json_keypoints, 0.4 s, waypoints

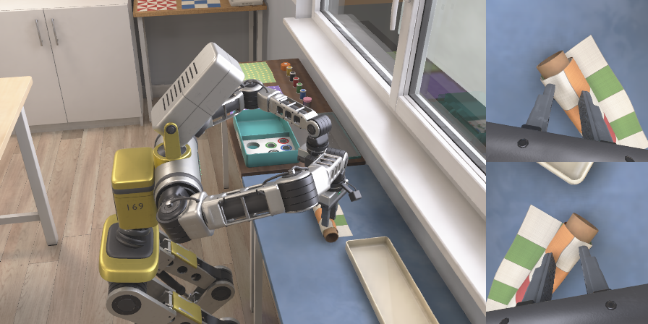R 480 -62 56, 0 0 -100, -71 -71 0, 31. L 484 127 55, 0 0 -100, 71 -70 0, 31. Base. Camera 77 -1221 1045, 11 83 -55, 99 -13 -1
{"right": {"points": [479.7, -62.3, 175.5, 498.3, -44.1, 55.6, 462.0, -80.2, 55.5]}, "left": {"points": [483.9, 127.4, 175.2, 502.4, 108.8, 55.3, 466.0, 144.9, 55.1]}, "base": [0.0, 0.0, 0.000]}

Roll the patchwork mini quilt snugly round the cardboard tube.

{"right": {"points": [528.3, -63.3, 173.2, 546.6, -45.3, 53.2, 510.5, -81.5, 53.2]}, "left": {"points": [532.6, 127.0, 174.5, 551.0, 108.4, 54.7, 514.6, 144.7, 54.4]}}
